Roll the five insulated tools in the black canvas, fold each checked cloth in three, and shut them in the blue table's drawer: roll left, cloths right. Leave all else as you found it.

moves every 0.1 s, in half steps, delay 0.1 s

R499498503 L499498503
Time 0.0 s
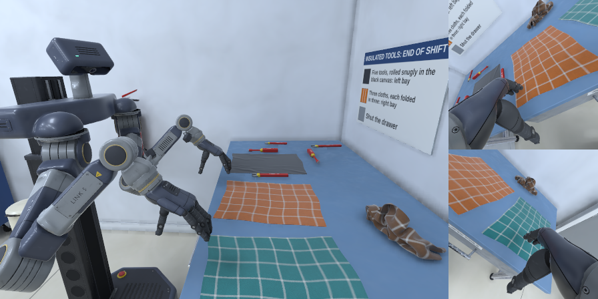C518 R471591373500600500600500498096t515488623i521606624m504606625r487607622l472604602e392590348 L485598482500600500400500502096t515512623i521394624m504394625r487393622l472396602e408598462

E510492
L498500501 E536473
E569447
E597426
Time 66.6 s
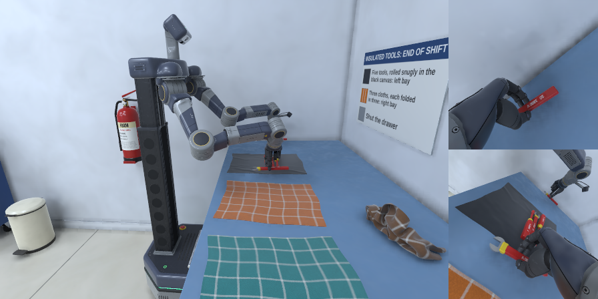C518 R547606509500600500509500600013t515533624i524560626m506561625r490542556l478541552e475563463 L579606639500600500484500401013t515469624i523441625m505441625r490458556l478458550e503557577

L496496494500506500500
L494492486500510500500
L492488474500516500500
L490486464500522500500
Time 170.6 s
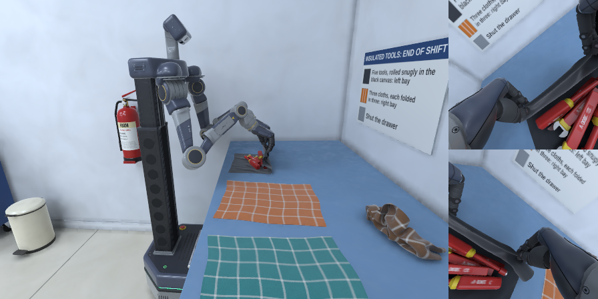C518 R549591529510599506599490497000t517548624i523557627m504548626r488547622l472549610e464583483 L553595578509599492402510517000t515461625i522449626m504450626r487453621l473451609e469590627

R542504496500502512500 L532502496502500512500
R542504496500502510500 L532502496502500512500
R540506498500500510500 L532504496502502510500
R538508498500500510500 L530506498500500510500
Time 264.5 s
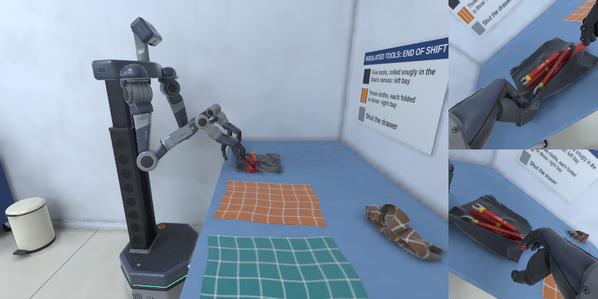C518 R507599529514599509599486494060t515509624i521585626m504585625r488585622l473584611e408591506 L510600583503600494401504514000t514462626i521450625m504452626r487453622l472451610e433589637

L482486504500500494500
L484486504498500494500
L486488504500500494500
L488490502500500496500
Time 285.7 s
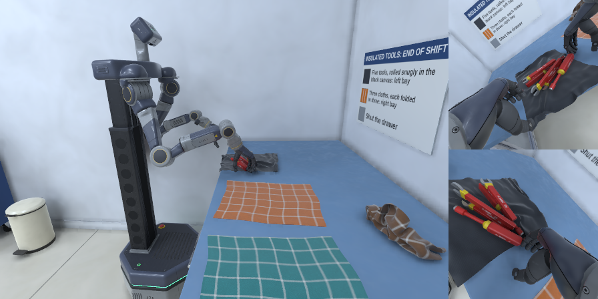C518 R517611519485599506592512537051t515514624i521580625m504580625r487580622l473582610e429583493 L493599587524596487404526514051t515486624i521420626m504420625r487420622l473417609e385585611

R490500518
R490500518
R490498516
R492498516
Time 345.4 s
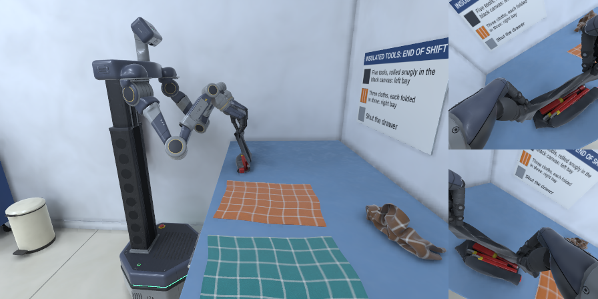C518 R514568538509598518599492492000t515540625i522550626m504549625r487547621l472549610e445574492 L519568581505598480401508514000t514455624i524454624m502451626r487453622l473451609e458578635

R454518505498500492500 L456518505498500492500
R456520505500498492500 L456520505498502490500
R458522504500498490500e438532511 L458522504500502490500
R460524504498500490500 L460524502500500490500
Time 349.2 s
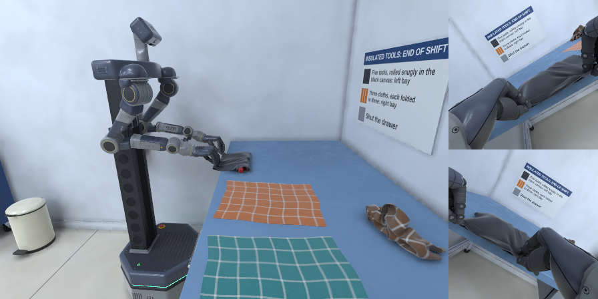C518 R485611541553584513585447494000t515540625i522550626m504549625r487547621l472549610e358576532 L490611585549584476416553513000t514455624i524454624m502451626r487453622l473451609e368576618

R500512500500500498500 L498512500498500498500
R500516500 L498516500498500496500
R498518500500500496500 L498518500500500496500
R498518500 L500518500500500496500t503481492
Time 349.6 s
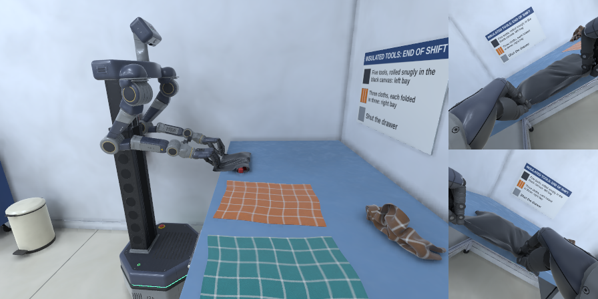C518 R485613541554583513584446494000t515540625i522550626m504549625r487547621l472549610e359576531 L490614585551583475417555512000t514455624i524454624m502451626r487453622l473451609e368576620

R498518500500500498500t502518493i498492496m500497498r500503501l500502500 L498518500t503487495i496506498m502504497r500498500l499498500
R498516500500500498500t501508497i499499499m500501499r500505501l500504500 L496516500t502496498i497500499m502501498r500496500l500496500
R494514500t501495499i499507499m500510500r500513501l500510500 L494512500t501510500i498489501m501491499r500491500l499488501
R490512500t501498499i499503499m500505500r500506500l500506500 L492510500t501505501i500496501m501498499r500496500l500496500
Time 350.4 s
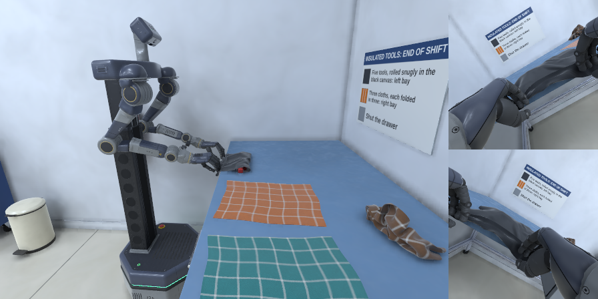C518 R482619541556582513583444495013t515533624i521561625m504561625r487560621l473562610e357576528 L487619585552582475418556512010t515466624i522442626m504441625r487442621l473439610e368576624

R482506500500500504500t500494500i500505500m500505500r500506500l500506500 L484508502502500504500t500507500i500493500m500493500r500492500l500493500
R480506500500500506500i500504500m500504500r500504500l500505500 L478506502502500508500t500502500i500497500m500498500r500496500l500497500
R478504502500500508500t500496500i500504500m500504500r500504500l500504500 L478504502500500508500t500506500i500494500m500495500r500494500l500494500
R480502502500500508500t500496500i500504500m500504500r500504500l500504500 L480502502500500508500t500503500i500497500m500498500r500497500l500497500
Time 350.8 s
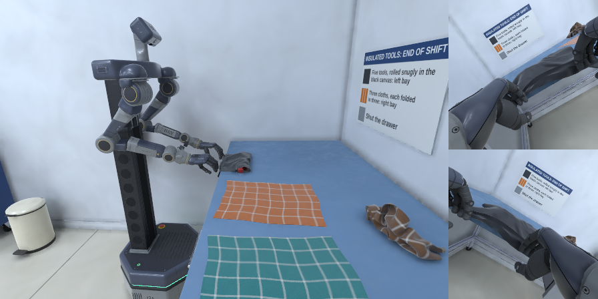C518 R478621542553584514585447495025t515527624i521567625m504567625r487567622l473570610e355574528 L483621585549584476416553513022t515472624i521435626m504434625r487434621l473432610e365574624

R484496502500500510500t500495500i500504500m500504500r500504500l500504500 L484496502500500510500t500506500i500494500m500494500r500494500l500494500
R488488502502500512500t500495500i500504500m500504500r500504500l500504500 L488488500502500512500t500503500i500498500m500497500r500497500l500497500
R490480500502500514500t500495500i500504500m500505500r500505500l500505500 L490480500502500514500t500506500i500494500m500494500r500494500l500494500
R492472500502500514500t500496500i500504500m500504500r500505500l500504500 L492472502502500514500t500503500i500497500m500497500r500497500l500497500
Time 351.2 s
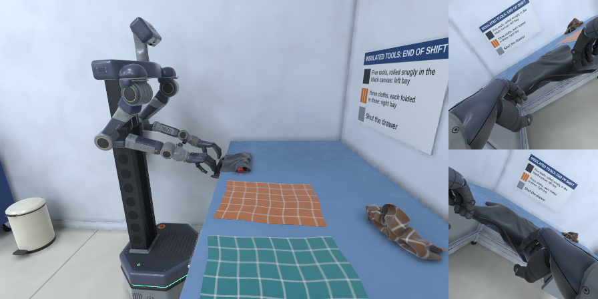C518 R475620542546588514589454494036t515521624i521572625m504572625r487573622l473575610e353571531 L480620586542588477412545513033t515477624i521429626m504429625r487428621l473427610e363571621

R496468500502500514500t500495500i500505500m500505500r500505500l500505500 L496468500500500514500t500506500i500494500m500494500r500494500l500494500
R498468500502500514500m500504500r500504500 L500468500500500512500t500503500i500498500m500498500r500498500l500498500
R502470500500500512500t500495500i500505500m500505500r500504500l500504500 L502468500502500512500t501507500i500494500m500494500r500494500l500494500
R506470500500500510500r500504500l500504500 L504468498502502512500t501503500i500498500m500498500r500498500l500498500
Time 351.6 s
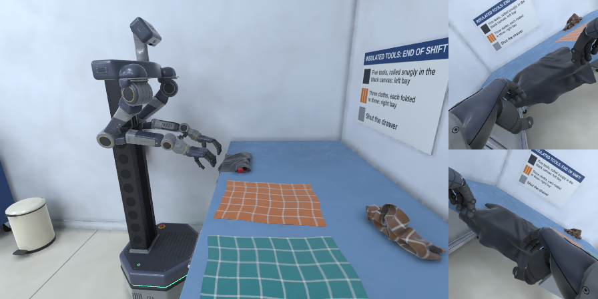C518 R473613542537592515593464493047t515516624i521578625m504578625r487579622l473581610e353570537 L479613586533592477408536513044t514482624i521424626m504424625r487423621l473421610e362570613

R508466500502500510500t500495500i500505500m500505500r500505500l500505500 L508468498500502510500t500507500i500494500m500494500r500494500l500494499
R510466500502500510500e526522500 L510468500500500510500t500503500i500497500m500497500r500497500l500497499e524520494
R514466500502500510500t500494500i500505500m500505500r500505500l500504499e534530492 L512464500500500510500t500506500i500493500m500493500r500493500l500494500e532528500
R516464498500500510500t500497500i500503500m500503500r500503500e540536488 L514464498502500510500t500503500i500497500m500497500r500497500l500497500e540534504
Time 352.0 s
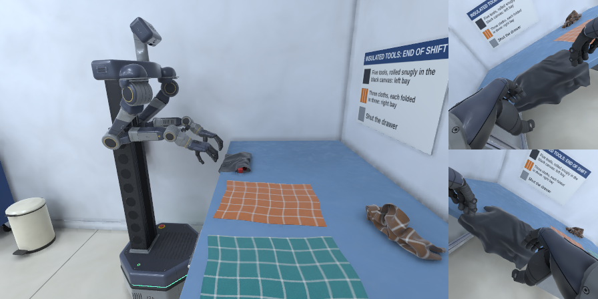C518 R475606542529594516596471493058t515511624i521583625m504584625r487584622l473586610e357572540 L480606586525594478405528514056t515489624i521418626m504418625r487417622l473415609e365573609

R514466498500500510500t500495500i500504500m500504500r500504500l500502500e542534486 L516468498502500510500t500506500i500495500m500495500r500495500l500496500e544534505
R512472498502500508500t500497500l500502500 L516472500500500508500m500496500l500497499
R510480498500500506500t500497500i500503500m500503500r500503500l500502500 L510478500i500496500r500496500l500497499
R508486500500500504500l500502499 L506486500500500502500
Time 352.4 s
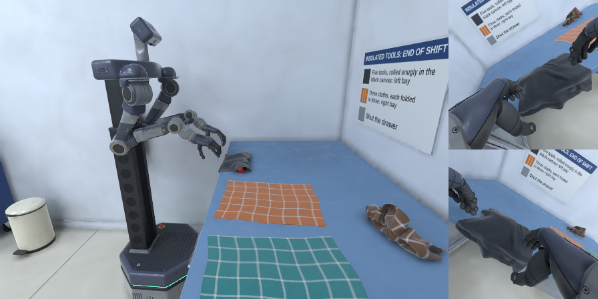C518 R478599542523596517597478493067t515506624i521588625m504588625r487589622l473590609e366579537 L483600585519596479403522514068t515495625i521412626m504412625r487412622l473410609e375580610

L502492500500500502500t500501500
Li500500499l500501501
R498498500l499503499
Ll499500500
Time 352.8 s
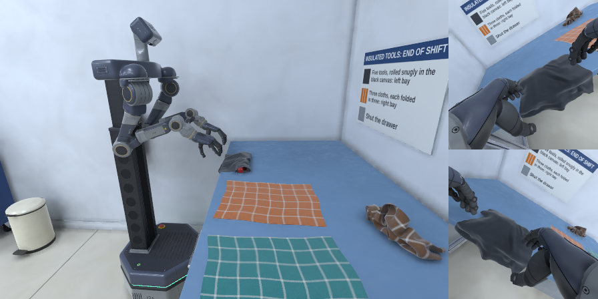C518 R479598542522596517598479493069t515505624i521589625m504589625r487590622l473588609e369582536 L484598585518596479403521514070t515496624i521411625m504411625r487410622l473409609e378581610

Ll500499500
hold
L500500498
hold
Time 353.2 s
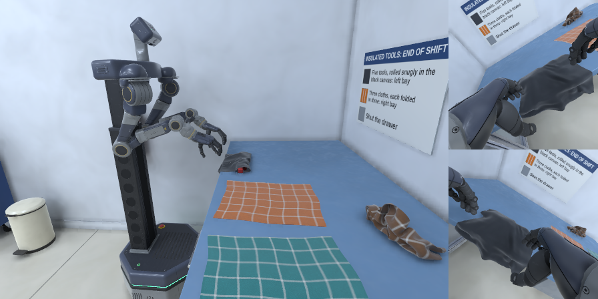C518 R479598542522596517598479493070t515505624i521589625m504589625r487590622l473589609e369582536 L484598585518596479403521514070t515496624i521411625m504411625r487410622l473408608e378581610

hold
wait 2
R504498500t500499500i500501500m500501500r500501500 L506498498t500501500i500499500m500499500l500499500
R512498498t500497500i500503500m500503500r500503500l499504498 L512498496t500503500i500497500m500497500r500498500l500498499
R520498496502498502500 L520498494498500502500
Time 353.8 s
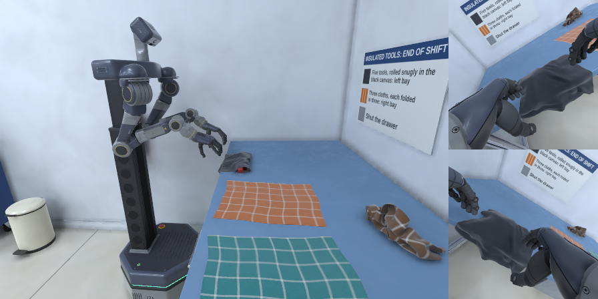C518 R479598542522596517598479493070t515504624i521589625m504589625r487590622l473590609e370582536 L485598585518596479403521514070t515496624i521411625m504411625r487410622l473408608e379582610

R526498496504498502500t500497500i500502500l499505498 L526496490498500504500t500504500i500496500m500496500r500496500l499496499
R534496496504498502500t500497500i500503500m500503500r500503500l499506498 L534496486498502504500l499495498
R540496496504500502500 L538496486496502502500t500504500i500496500m500496500r500496500l499495498
R540496494504498504500t500496500i500504500m500504500r500504500l500506498 L540498486496502504500t500503500i500497500m500496500r500496500l500496498
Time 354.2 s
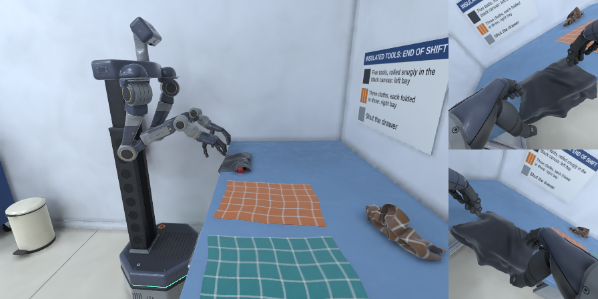C518 R485597541520596519598481493077t515501624i521593625m504593625r487593622l473592608e379587531 L490598582516596478403519515079t515500625i521406625m504407625r487406622l473406607e389587613

R538496494504498504500 L538498484496502504500t500503500i500496500m500496500r500496500l500497499
R540498494504498502500t500495500i500505500m501505500r500505500l500504498 L538496484t500503500i500496500m500496500r500496500l500497499
R540498494504500502500t500497500i500503500m501503500r500503500 L536496484496500502500t500504500i500496500m500496500r501496500l500497499
R540496496504500502500t500495500i500504500m500505500r500505500l499505497 L536496484496502504500t500504500i500497501m500496500r501496500l500497499
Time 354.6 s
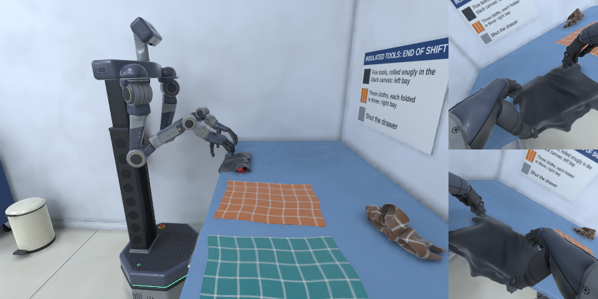C518 R494597540517596522598483494087t515496624i521598625m504597625r487598622l473596606e392591521 L499597579513596475403517515088t515505624i521401625m504402625r487401622l472401605e404591620

R538498496504498502500t501497500m500503500r500503500 L536498484496502504500t500504499i500498500m500496500r500496500l500497498
R538500496504498502500t501496499i500502500m500505500r500504500l499505497 L536498482496502502500i500497500m501496500r500497500
R540500496504500502500i500503499r500503500l499505497 L536498482496500502500t500503499r500497500l499497498
R540500496504500504500 L534500482496500504500l499496498
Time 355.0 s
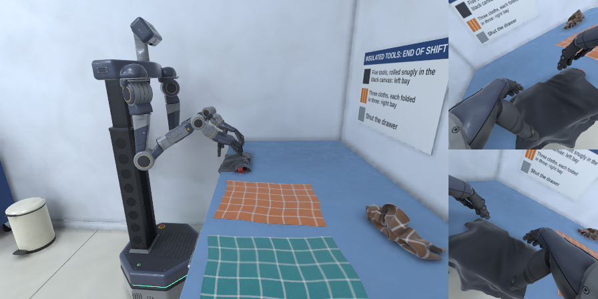C518 R503597539515596525599486495096t515491624i521602625m504603625r487603622l473599605e404592511 L508597575510596472402514516096t515509624i522397625m504396626r488396622l473400605e418592627

R540502494504500504500m500501500r501502500l499505498 L534504482498500506500i500499500m500499500
R540508494504500504500t500499500i500501500m500501500 L534508482498500506500
R538510496504500504500e544488467 L532510482496500506500t501501500i500498499m500499500r500499500l500498499
R534510496504500504500t500499500i500501500m500501500e540488472 L528510484
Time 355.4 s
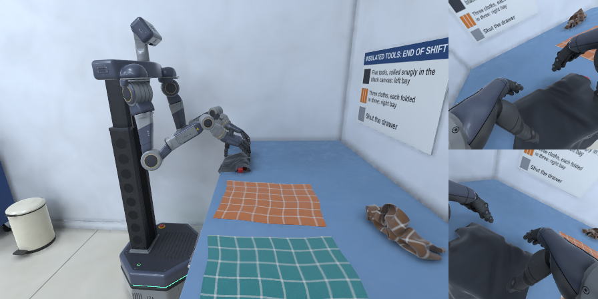C518 R513598538512595528599490494096t515489623i521605624m504605625r488606622l472603603e415590504 L516598571505595471402510516096t515511623i522396625m504395626r488394622l472397603e431590631

R528508496502500504500e532488482 L524508486498500502500
R520506500 L516506490498500502500
R512504500502500500500 L510504494500500502500
R504502500
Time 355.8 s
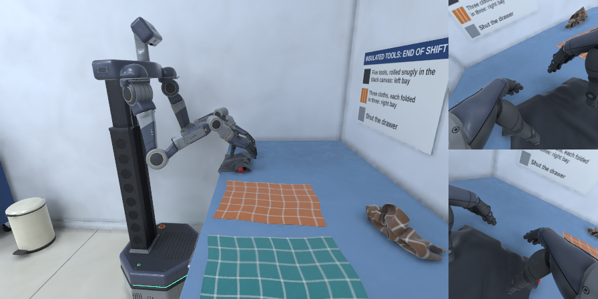C518 R519600537509595530600493494096t515488623i521606624m504606625r488606622l472604602e422588499 L521600567502595469402508516096t515512623i522395624m504394626r488393622l472396602e438588631

R500498500500500500500
hold
hold
hold
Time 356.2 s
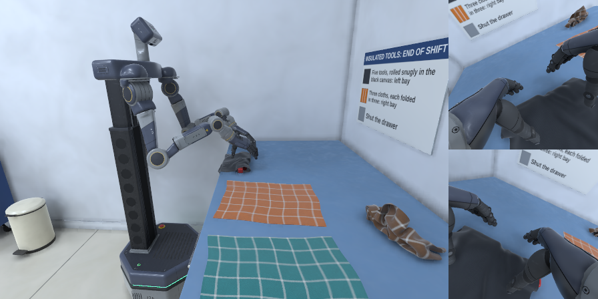C518 R520601537508595530600493494096t515488623i521606624m504606625r488606622l472604602e422588499 L522601567502595469402507516096t515512623i522395624m504394626r488393622l472396602e439588631

hold
hold
L498498502
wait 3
R496502500 L496502500
R494508500 L496506500
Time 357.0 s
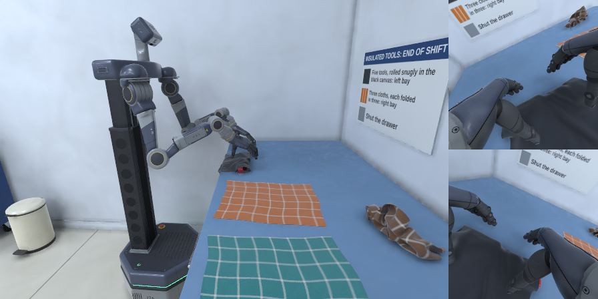C518 R520601537508595530600493494096t515488623i521606624m504606625r488606622l472604602e422588499 L522601567502595469402507516096t515512623i522395624m504394626r488393622l472396602e439588631

R494512500 L496512500
R494516500 L494518500
R494520502500500502500 L494522500500500502500e492502504
R494524502 L494522502e494502504
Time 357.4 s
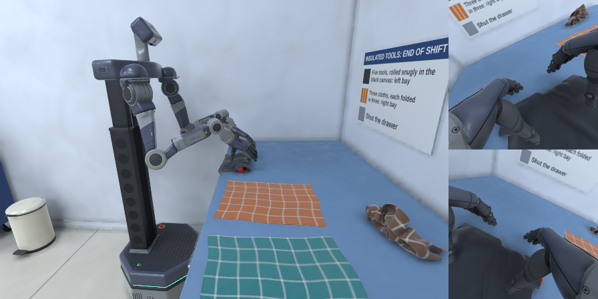C518 R519604537508595530600493494096t515488623i521606624m504606625r488606622l472604602e420588500 L521604567502595469401507516096t515512623i522395624m504394626r488393622l472396602e437588631

R494524500 L496522502
R496520500 L498520500
R498518500 L498518500
R498518500 L498518500
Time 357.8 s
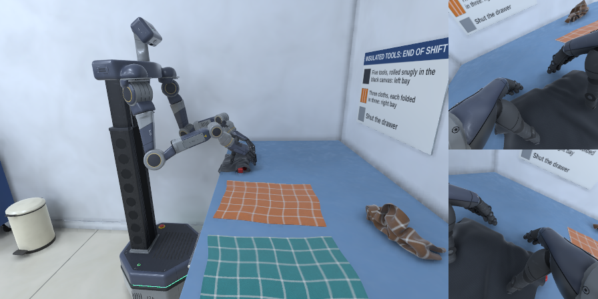C518 R518609537507595530600494494096t515488623i521606624m504606625r488606622l472604602e418589502 L520609567501595469401506516096t515512623i522395624m504394626r488393622l472396602e435589631

R498516500 L500516500
R498512500500500502500 L498512500500500502500
R500508500 L498508500
R500504500 L498504500
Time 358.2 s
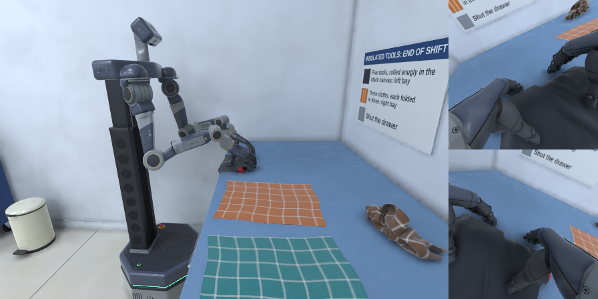C518 R518612537507595530600495494096t515488623i521606624m504606625r488606622l472604602e417590502 L520612567500595469401505516096t515512623i522395624m504394626r488393622l472396602e433589631

hold
hold
hold
Rt500508501i500487501m500492500r500492500l501495503 L500500500t500492501i499513501m500508499r500509500l500506503
R498500500t500511501i500484501m500488500r500488500l501492504 Lt500489501i499516501m500511499r500512500l500509505
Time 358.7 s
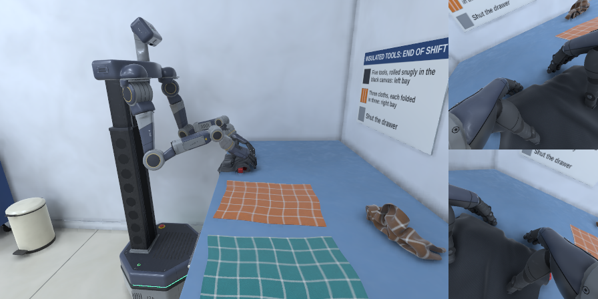C518 R519613537507595530600495494096t515488623i521605624m504605625r488606622l472604602e417590502 L520613567500595469401505516096t515512623i521396624m504395626r488393622l472396602e433589631

R498500500500500498500t500512501i500487500m500488500r500489500 L500498500500500498500t500487501i500514501m500512500r500511500
Rt500512500i500488500m500488500r500489500l500492503 Lt499488500i500512500m500513500r500511500l500506503
Rt500512500i500487500m500488500r500489500l500492503 Lt499488500i500512500m500512500r500512500l500509503
Rt500512500i500487500m500488500r500489500l500486502 L498500500t500488500i500511500m500512500r500511500l500510502
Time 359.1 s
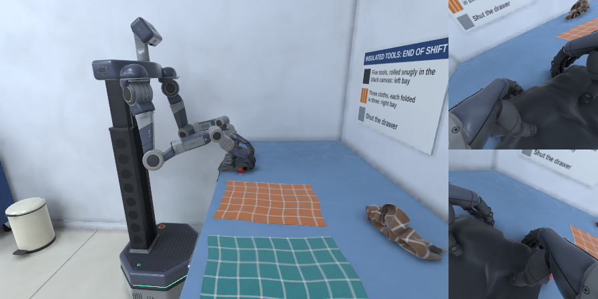C518 R519613537507595530600494494067t515504624i521585625m504589625r488590622l472593607e416590503 L521613567501595469401506516067t515495624i521415626m504412625r488410622l472406608e433589631

Rt500512500i500489500m500488500r500489500l500484501 L500500500t500488500i500512500m500512500r500512500l500512501
Rt499500500i500495500m500489500r500501500l500488500 Lt500489500i500505500m500511500r500512500l500512500
Rt500506500i500498500m500500499r500500499l500496500 L500500500500500498500t499490500i500501500m500505501r500505500l500505500
R498500500500500498500t500515500i499496499m500500499r500499499 Lt500501500i500502500m500502500r500505500l500505500
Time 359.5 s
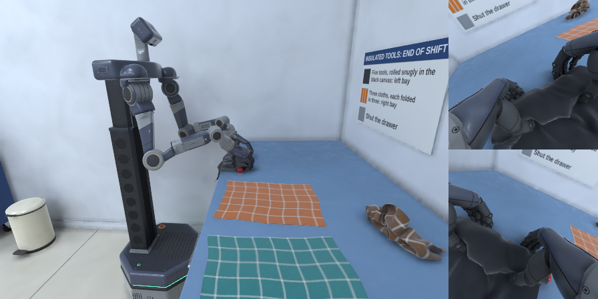C518 R519613537507595530600494494059t516504624i521577626m504578626r488583622l472577609e416590503 L521613567501595469401506516051t515488625i521421626m504423626r488425622l472422609e433589631

Rt500520499i499494499m500498499r500498500l500499500 L500498502t500496499i500505499l500504500
Rt500516499i500494499m500498499 Lt500489498i500509498m500505498l500504500
R498500500t500516499m500497499 L500500500t500484498i500510498m500505498r500503499l500503500
Rt500518499i500493499 Li500510499m500505499
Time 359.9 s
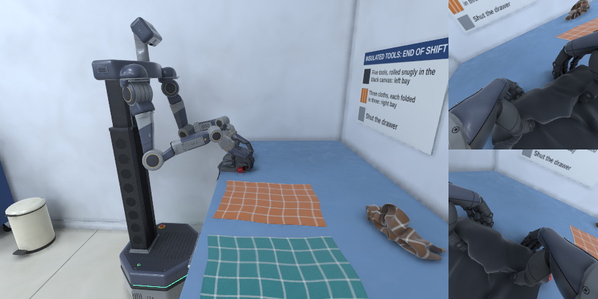C518 R518613537508595531600493495058t516506624i521578625m504580625r488583622l472578609e416590503 L522613567501595469401507516050t516488624i521422625m504424625r488427622l473426609e433589631

Ri499492499 L500498500r500503500
R498500500498500498500m500496500 L500498500500500498500t500484498r500502500
Li500510499m500505499l500501500
Lr500503499
